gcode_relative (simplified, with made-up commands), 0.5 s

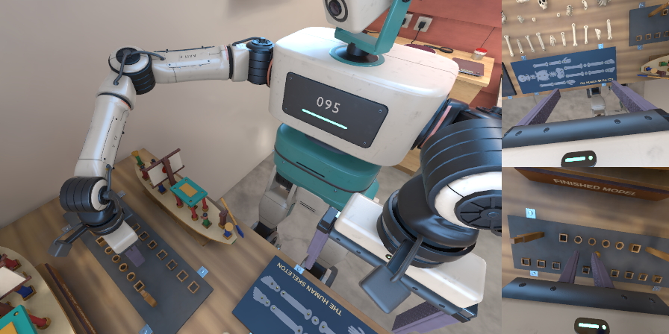R 542 -248 38, 0 1 -100, -1 -100 -1, 31. L 371 190 266, 0 0 -100, 0 -100 0, 128. Base. Camera 560 134 644, -55 -42 -72, -63 78 3

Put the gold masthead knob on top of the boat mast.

T1 G91 G1 X0.8 Y-12.3 Z5.5
